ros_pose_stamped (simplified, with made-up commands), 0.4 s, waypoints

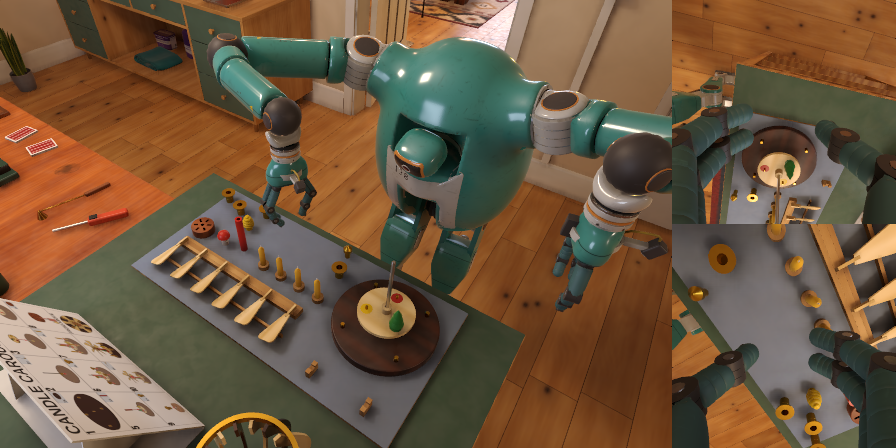R 409 -183 176, 7 5 -100, 90 -44 4, 40, tips 0 -29 146, 12 28 147, -12 28 146. L 392 365 306, 0 0 -100, 99 17 0, 50, tips 0 34 145, 12 -33 147, -12 -33 147. Base. Camera 946 321 850, -59 -41 -69, -58 81 0
right_pose: {position: {x: 0.4091, y: -0.1827, z: 0.1764}, orientation: {x: -0.846, y: -0.531, z: -0.042, w: 0.004}}
right_gripper: {position: 0.0401}
right_thumb: {thumb_x: 0.0000, thumb_y: -0.0293, thumb_z: 0.1457}
right_index: {index_x: 0.0115, index_y: 0.0281, index_z: 0.1468}
right_middle: {middle_x: -0.0115, middle_y: 0.0278, middle_z: 0.1464}
left_pose: {position: {x: 0.3920, y: 0.3650, z: 0.3057}, orientation: {x: 0.645, y: 0.765, z: -0.002, w: 0.001}}
left_gripper: {position: 0.0496}
left_thumb: {thumb_x: 0.0000, thumb_y: 0.0340, thumb_z: 0.1452}
left_index: {index_x: 0.0115, index_y: -0.0327, index_z: 0.1465}
left_middle: {middle_x: -0.0115, middle_y: -0.0327, middle_z: 0.1466}
base: {forward: 0.0000, left: 0.0000, turn_left: 0.000}

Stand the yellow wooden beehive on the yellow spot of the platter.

right_pose: {position: {x: 0.3872, y: -0.3338, z: 0.1136}, orientation: {x: -0.926, y: -0.372, z: -0.065, w: 0.026}}
right_gripper: {position: 0.0402}
right_thumb: {thumb_x: 0.0000, thumb_y: -0.0294, thumb_z: 0.1457}
right_index: {index_x: 0.0115, index_y: 0.0282, index_z: 0.1468}
right_middle: {middle_x: -0.0115, middle_y: 0.0279, middle_z: 0.1463}
left_pose: {position: {x: 0.3916, y: 0.3651, z: 0.3062}, orientation: {x: 0.645, y: 0.765, z: -0.002, w: 0.001}}
left_gripper: {position: 0.0503}
left_thumb: {thumb_x: 0.0000, thumb_y: 0.0343, thumb_z: 0.1452}
left_index: {index_x: 0.0115, index_y: -0.0333, index_z: 0.1465}
left_middle: {middle_x: -0.0115, middle_y: -0.0333, middle_z: 0.1466}
base: {forward: 0.0000, left: -0.0002, turn_left: 0.000}
